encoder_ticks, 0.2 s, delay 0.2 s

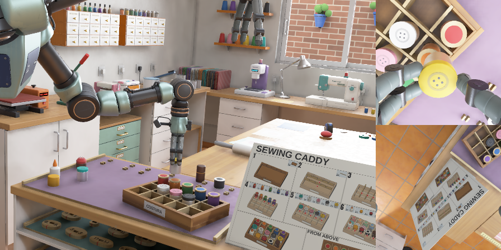R joints 107 -22 9 7 -115 -66, 625 4 1413, 0 0 -100, 0 100 0, 126, tips 0 -75 146, 12 74 147, -12 74 147. L joints 28 21 76 19 -104 -109, 550 391 991, 0 0 -100, 24 97 0, 33, tips 0 26 145, 12 -24 146, -12 -23 146. Torso joints 882. Base. Camera 245 -1092 1436, 22 95 -21, 98 -20 7
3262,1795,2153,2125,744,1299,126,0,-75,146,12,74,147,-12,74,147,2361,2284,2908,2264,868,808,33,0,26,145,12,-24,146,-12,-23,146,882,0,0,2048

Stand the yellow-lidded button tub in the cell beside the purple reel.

3263,1795,2153,2125,744,1300,126,0,-75,146,12,74,147,-12,74,147,2413,2129,2878,2120,854,849,18,0,14,142,12,-14,144,-12,-15,144,882,0,0,2048
